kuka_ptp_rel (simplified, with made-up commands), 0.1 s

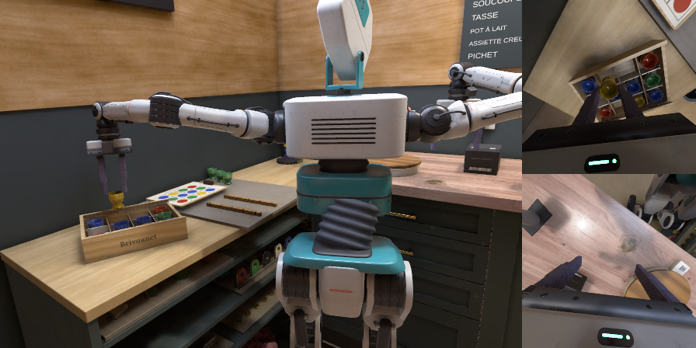R joints 154 79 -131 118 -71 104 -143, 337 -384 213, 0 0 -100, 0 100 0, 128. L joints 71 136 -82 71 -81 97 -37, -74 729 149, -15 -8 -99, 46 -89 0, 46. Torso joints 326. Base. Camera -1006 -13 457, 94 24 -25, 24 -97 -5

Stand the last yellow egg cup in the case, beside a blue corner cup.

L: PTP_REL {A1 0.07, A2 0.02, A3 -0.15, A4 -0.09, A5 -0.03, A6 -0.10, A7 -0.13}
L: GRIP(36.0)
